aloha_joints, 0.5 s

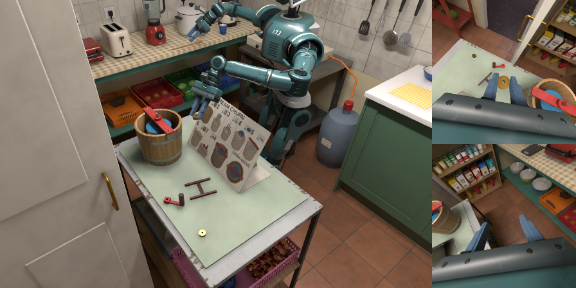R joints 82 71 -66 132 -124 78 60, 485 -272 1202, 77 0 -64, 0 -100 -1, 65. L joints 98 62 -91 96 -128 83 73, 582 435 1171, 54 44 -71, 62 -78 -1, 24. Torso joints 492. Base. Camera 725 1394 1835, -17 -75 -64, -97 23 0
[1.703, 1.086, -1.581, 1.678, -2.240, 1.442, 1.276, 0.22, 1.435, 1.245, -1.153, 2.295, -2.163, 1.357, 1.050, 0.59, 0.492, 0.000, 0.000, 0.000]

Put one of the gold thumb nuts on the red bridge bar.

[1.703, 1.086, -1.581, 1.678, -2.240, 1.441, 1.275, 0.00, 1.435, 1.243, -1.153, 2.294, -2.162, 1.358, 1.050, 0.59, 0.492, -0.026, 0.084, -0.205]
